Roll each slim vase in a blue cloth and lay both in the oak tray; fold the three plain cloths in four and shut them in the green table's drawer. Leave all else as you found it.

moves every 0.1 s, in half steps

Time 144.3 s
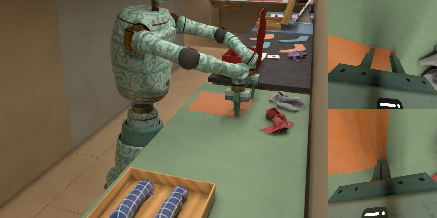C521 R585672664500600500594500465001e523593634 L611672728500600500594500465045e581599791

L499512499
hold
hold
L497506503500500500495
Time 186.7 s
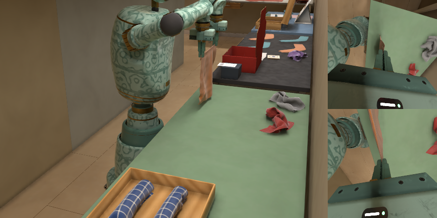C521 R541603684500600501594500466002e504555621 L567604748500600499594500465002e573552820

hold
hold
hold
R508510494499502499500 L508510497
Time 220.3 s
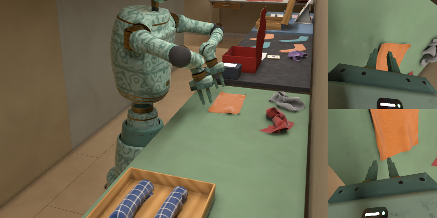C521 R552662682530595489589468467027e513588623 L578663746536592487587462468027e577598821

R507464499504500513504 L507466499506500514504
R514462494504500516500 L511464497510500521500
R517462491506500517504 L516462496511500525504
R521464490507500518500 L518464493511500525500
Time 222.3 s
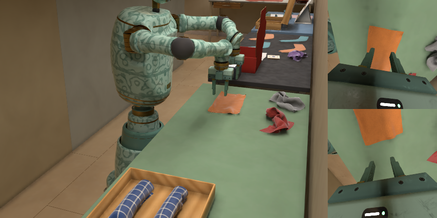C521 R563645663500600500594500465044e515577612 L590646729500600500594500465044e583583803

B519463500
B518466499
B514472499
B510481500
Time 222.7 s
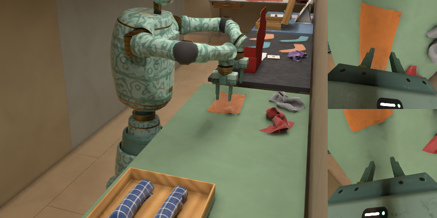C521 R565645647500600500594500465044e517577596 L592646714500600500594500465044e585583786

R499498504
hold
hold
hold
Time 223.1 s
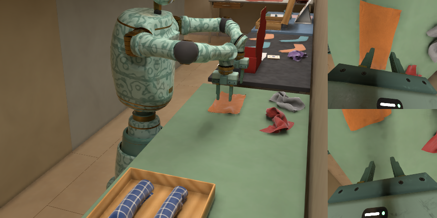C521 R565645647500600500594500465044e517577594 L592646714500600500594500465044e585583784

hold
hold
L499500501
hold
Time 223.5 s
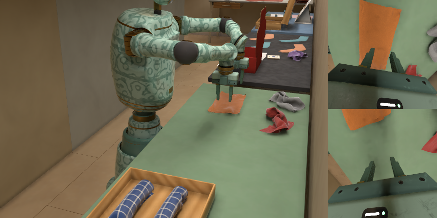C521 R565645647500600500594500465044e517577594 L592646713500600500594500465044e585583784

hold
hold
R507500496501508499500
R516502490501518499500
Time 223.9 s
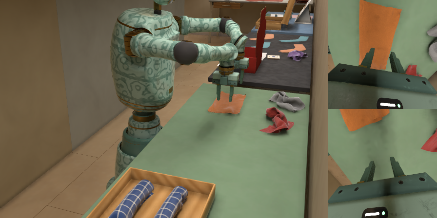C521 R566645646501600501592500462044e517577594 L592646713500600500594500465044e585583784

R521502484503526497500
R525502483503528497500
R528504480504530496500
R530504479504534496500
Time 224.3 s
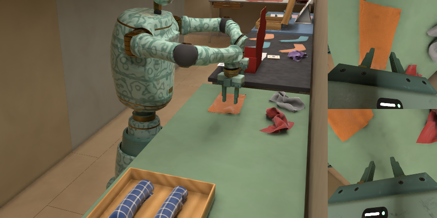C521 R572646642503600503582499443044e517580593 L592646713500600500594500465044e585583784

R531504477504536496500
R534504477504536496500
R534506477504536496500
R535506479503536497503
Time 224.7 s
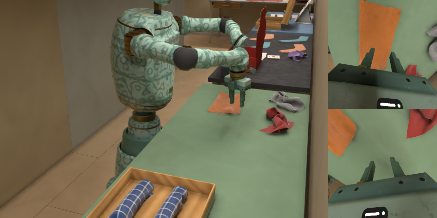C521 R580647637506600505563500423044e517582593 L592646713500600500594500465044e585583784

R535506479503536497500
R535508482503534494500
R537512480501534493500
R541514479501534493500
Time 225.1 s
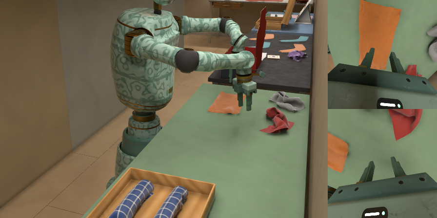C521 R588650633511599505541500409047e519585595 L592646713500600500594500465044e585583784

R544518479501536493500
R545520477500538492500
R545524477499538493500
R545524477500538494500
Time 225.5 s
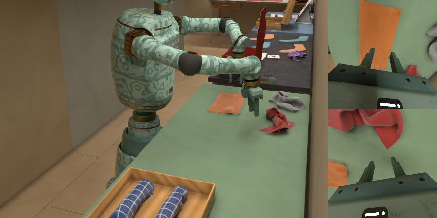C521 R598654628516599501514499401047e522589599 L592646713500600500594500465044e585583784

R545526477501536493500
R544526479500534492500
R540526480499530493500
R535520482499526493500
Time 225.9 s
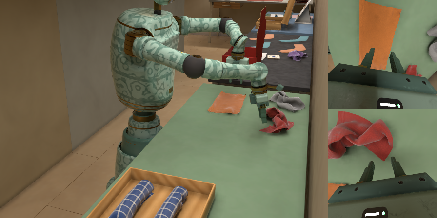C521 R607660624520598497489499401047e527594605 L592646713500600500594500465044e585583784

R528516486500522494500
R521512490501518496500
R513506496500510497500
R504502499499504499500
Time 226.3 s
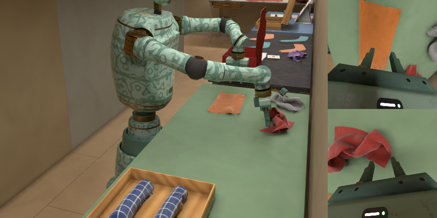C521 R611663622522597496478500402047e529596609 L592646713500600500594500465044e585583784

hold
hold
R501506501
R504514501
R507520504
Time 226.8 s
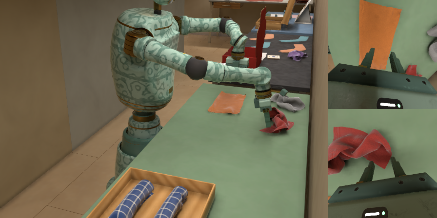C521 R612664622522597495478500402047e530597610 L592646713500600500594500465044e585583784

R507522504
R507524504
R506524506
R506520503
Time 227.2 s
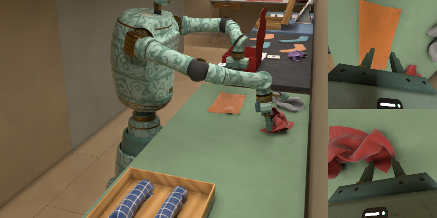C521 R613670623522598495478500402047e531600614 L592646713500600500594500465044e585583784

R506514503
hold
R499502501
hold
hold
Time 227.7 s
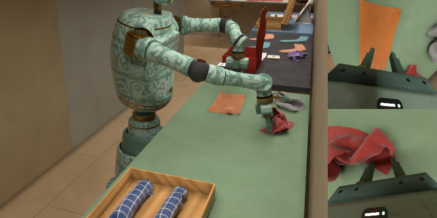C521 R614671623522597495478500402047e532601615 L592646713500600500594500465044e585583784

R500502500500500500493
hold
hold
hold
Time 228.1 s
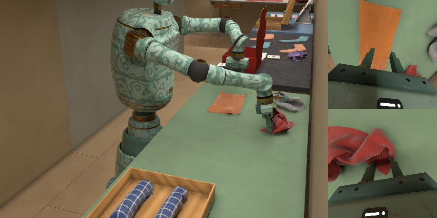C521 R614671623522597495478500402040e532601616 L592646713500600500594500465044e585583784

R497502500500500500493
hold
hold
hold
R499502499499500501493
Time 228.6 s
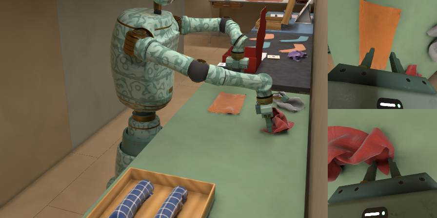C521 R614671623522597496478501402033e532601615 L592646713500600500594500465044e585583784

hold
hold
hold
R499502499500500500493
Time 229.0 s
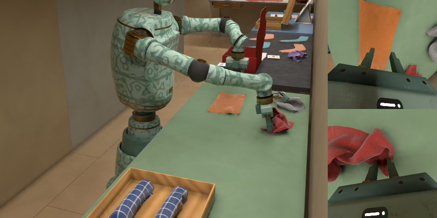C521 R614671623522597495479500402026e532601616 L592646713500600500594500465044e585583784

hold
hold
hold
R499502499500500500493
hold
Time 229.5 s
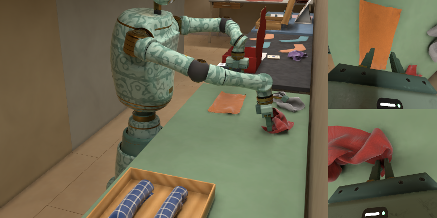C521 R614671623522597495479500402012e532601615 L592646713500600500594500465044e585583784

hold
hold
R499502501500500500496
hold
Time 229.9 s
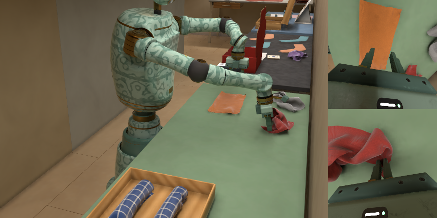C521 R614671623522597496479500402007e532601615 L592646713500600500594500465044e585583784

hold
hold
R499502499
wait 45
R497502500499500501495
hold
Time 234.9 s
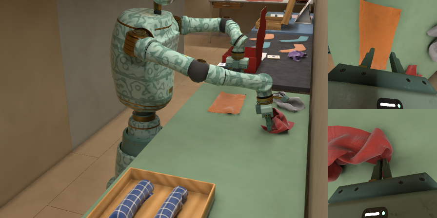C521 R614671623522597495479500402002e532601616 L592646713500600500594500465044e585583784

hold
hold
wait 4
R496488499500498500500 L499498499497500500500
R493472499501496501500 L499496499494500503503
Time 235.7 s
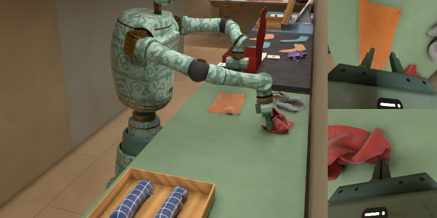C521 R614670623522598495480500402002e532601615 L592646713500600498594500465044e585583785

R490458499500494503500 L499492499490500504500
R489452500501494504500 L499492499490500504500
R486448500500492506500 L499492499490500504500
R487446499500492506500 L499492496487500504500
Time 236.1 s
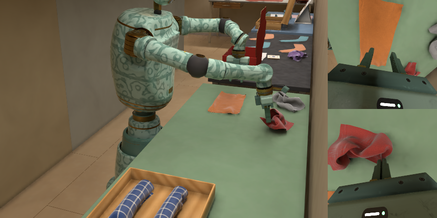C521 R611660623519598497485499401002e531595611 L592644713497600491594500465047e584584788

R484444499501490507500 L499492496487500504500
R483442500501490507500 L499492496487500504503
R482440499500486506500 L497492497489500506500
R479438499500482506500 L499490496486500506500
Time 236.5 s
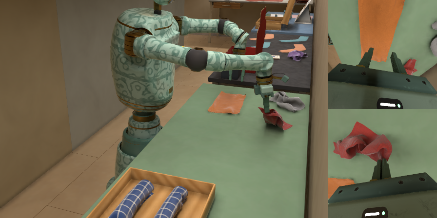C521 R608647623515599499494499400002e529587607 L592643712493598482594500465050e583586792

R476436499500478506500 L499488496486498506500
R472432497500474506500 L497488494487500504503
R469430497499472507500 L496488493487500504500
R467430499499470507500 L499488493486500506500
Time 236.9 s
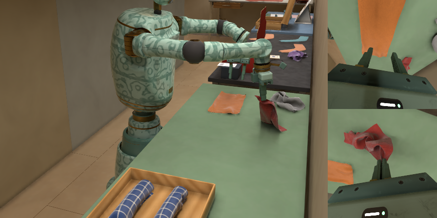C521 R602633622511599500514499401002e526578603 L591640710490595472594500465053e582587795

R466430503500468508500 L499488493486500506500
R465428502500466508500 L499488493486500506500
R465430504499466507500 L497488492486500506500
R466432509499466507500 L497488492486500506503
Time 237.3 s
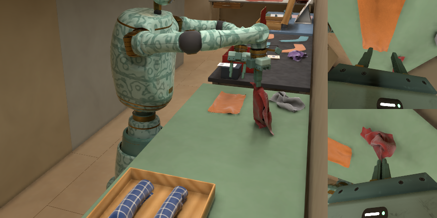C521 R595618623506600502538499408002e522568600 L591638709486592462594500465055e580589798

R466434511497468506500 L496488493486500506500
R465434516499468504500 L497490492484500507500
R462434518499466504500 L496488490483500506500
R460434520499464504500 L496488490483500506503
